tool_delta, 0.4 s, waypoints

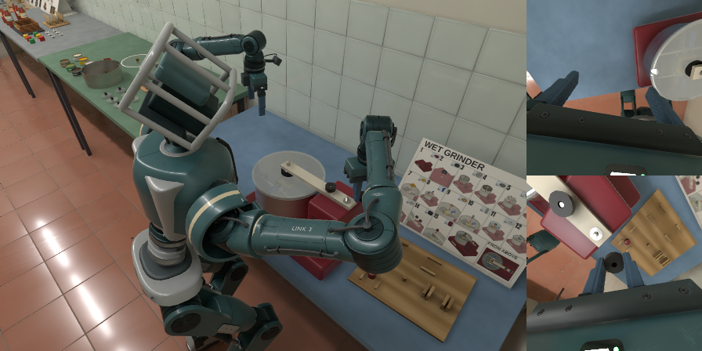R 242 657 681, 0 100 0, 98 0 21, 29. L -45 598 1086, -1 100 0, 31 0 -95, 110. Base. Camera 952, -2 65 76, 100 4 0

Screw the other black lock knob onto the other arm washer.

R536478468500500444471 L500500500 B500500500
